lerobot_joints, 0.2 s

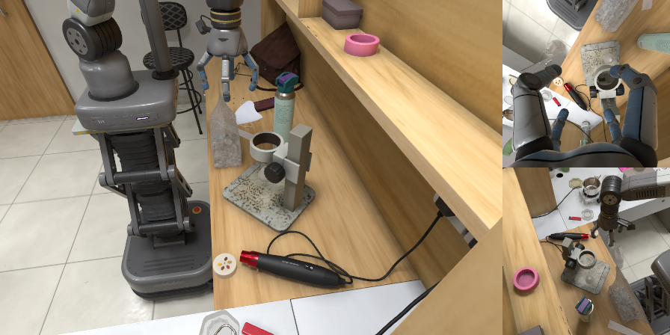R joints -56 26 83 -2 71 -24, 259 340 375, 1 -3 -100, 17 98 -3, 91, tips 0 -53 123, 51 0 123, 0 51 123, -51 0 123. Torso joints 341. Camera 860 313 674, -73 9 -68, 14 99 -2
{"j1.pos": -55.7, "j2.pos": 26.1, "j3.pos": 83.4, "j4.pos": -1.7, "j5.pos": 71.5, "j6.pos": -23.8, "grip.pos": 72, "thumb_x.pos": 0.0, "thumb_y.pos": -52.8, "thumb_z.pos": 123.0, "index_x.pos": 51.3, "index_y.pos": 0.0, "index_z.pos": 123.1, "middle_x.pos": 0.0, "middle_y.pos": 51.3, "middle_z.pos": 123.1, "ring_x.pos": -51.3, "ring_y.pos": 0.0, "ring_z.pos": 123.1, "t1.pos": 341.0}

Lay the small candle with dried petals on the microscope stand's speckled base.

{"j1.pos": -50.6, "j2.pos": 31.2, "j3.pos": 81.0, "j4.pos": -2.3, "j5.pos": 67.8, "j6.pos": -25.1, "grip.pos": 63, "thumb_x.pos": 0.0, "thumb_y.pos": -50.8, "thumb_z.pos": 123.0, "index_x.pos": 49.3, "index_y.pos": 0.0, "index_z.pos": 123.1, "middle_x.pos": 0.0, "middle_y.pos": 49.3, "middle_z.pos": 123.1, "ring_x.pos": -49.3, "ring_y.pos": 0.0, "ring_z.pos": 123.1, "t1.pos": 341.0}
